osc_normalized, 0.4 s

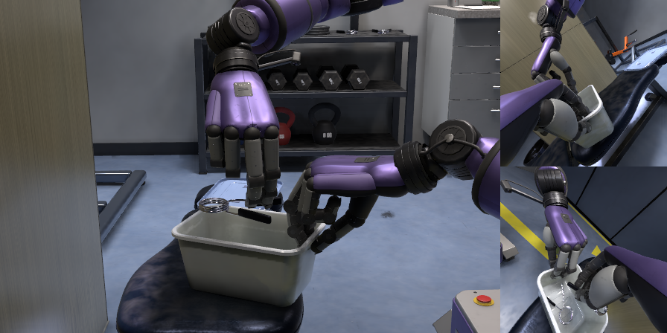R 817 96 627, 0 0 -100, -15 99 0, 2, tips 26 67 217, 42 95 219, 11 95 219, -18 75 98, -39 73 89. L 710 131 546, 38 -16 -91, -84 35 -42, 0, tips 25 -70 217, 41 -93 219, 10 -93 218, -18 -75 98, -39 -73 89. Camera 806 1301 1031, 2 -96 -28, -100 -2 -2

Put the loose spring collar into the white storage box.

[-0.024, -0.019, -0.191, 0.000, 0.000, 0.000, 1.00, 0.000, 0.000, 0.000, 0.000, 0.000, 0.000, 0.000, 0.000, 0.000, 0.000, 0.000, 0.000, 0.000, 0.000, 0.000, 0.000, 0.000, 0.000, 0.000, 0.000, 0.000, 1.00, 0.000, 0.000, 0.000, 0.000, 0.000, 0.000, 0.000, 0.000, 0.000, 0.000, 0.000, 0.000, 0.000, 0.000, 0.000]
